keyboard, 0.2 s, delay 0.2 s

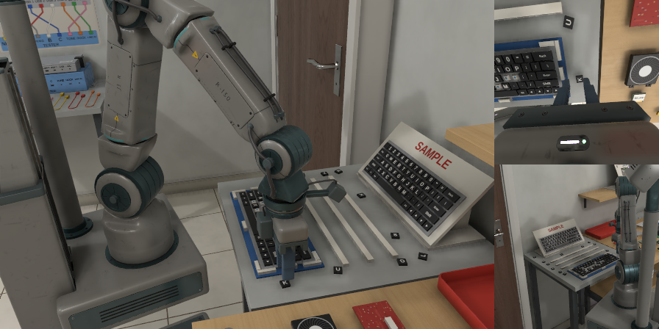R 44 482 569, 0 100 1, 19 1 -98, 26. Base. Camera 518, -2 44 90, 100 5 0

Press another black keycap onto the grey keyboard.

> s1
